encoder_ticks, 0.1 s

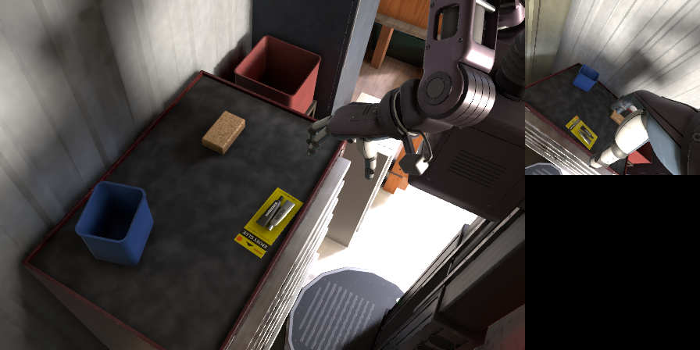R joints 154 -12 -87 117 -68 76 -53, 221 163 376, 0 0 -100, 100 0 0, 78, tips 13 -6 104, 20 83 105, 5 85 105, -9 34 56, -18 32 50. Torso joints 859. Camera 151 567 902, 25 -51 -83, -87 -49 4
3796,1911,1060,3382,1278,2913,1448,78,13,-6,104,20,83,105,5,85,105,-9,34,56,-18,32,50,859

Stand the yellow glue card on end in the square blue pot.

3778,1902,976,3463,1198,2825,1529,70,13,2,106,20,80,106,5,83,106,-9,34,55,-18,33,49,859
